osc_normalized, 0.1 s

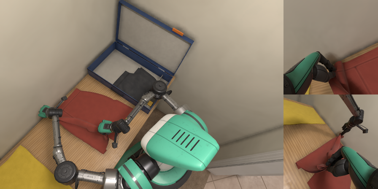R 354 171 163, 2 0 -100, 77 64 1, 0, tips 12 37 124, 23 47 124, 3 49 126, -10 43 56, -22 42 51. L 675 369 119, 1 0 -100, -90 -44 -1, 0, tips 15 -34 125, 22 -48 125, 7 -49 126, -10 -43 56, -22 -42 50. Base. Camera 104 269 1265, 26 -37 -89, -63 -77 14

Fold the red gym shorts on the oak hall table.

[0.011, -0.057, -0.001, -0.004, -0.001, -0.062, 1.00, 0.000, 0.000, 0.000, 0.000, 0.000, 0.000, 0.000, 0.000, 0.000, 0.000, 0.000, 0.000, 0.000, 0.000, 0.000, 0.021, -0.064, 0.012, 0.001, 0.000, -0.033, 1.00, 0.000, 0.000, 0.000, 0.000, 0.000, 0.000, 0.000, 0.000, 0.000, 0.000, 0.000, 0.000, 0.000, 0.000, 0.000, 0.000, 0.000, 0.000]
